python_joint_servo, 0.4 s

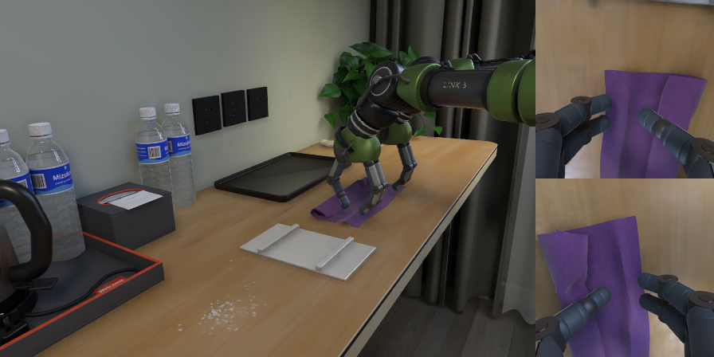R joints -28 -12 100 -23 -54 -143, 413 -80 783, -1 0 -100, -100 1 1, 26, tips 0 -22 145, 12 21 147, -12 21 147. L joints -26 -13 101 -20 -53 -148, 415 90 784, -1 0 -100, 100 -1 -1, 26, tips 0 22 145, 12 -21 146, -12 -21 147. Torso joints 688. Base. Camera 96 793 1077, 58 -76 -30, -80 -59 -4
right.servo_j([-0.494, -0.211, 1.750, -0.393, -0.951, -2.501])
right.gripper.move(0.026)
right.move_thumb(0.000, -0.022, 0.145)
right.move_index(0.012, 0.021, 0.147)
right.move_middle(-0.012, 0.021, 0.147)
left.servo_j([-0.454, -0.223, 1.764, -0.346, -0.925, -2.579])
left.gripper.move(0.026)
left.move_thumb(0.000, 0.022, 0.145)
left.move_index(0.012, -0.021, 0.146)
left.move_middle(-0.012, -0.021, 0.147)
torso.move(0.688)
base.move(0.000, 0.000, 0.000)

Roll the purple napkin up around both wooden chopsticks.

right.servo_j([-0.491, -0.197, 1.678, -0.403, -0.902, -2.480])
left.servo_j([-0.450, -0.209, 1.693, -0.352, -0.876, -2.562])
left.move_middle(-0.012, -0.021, 0.146)
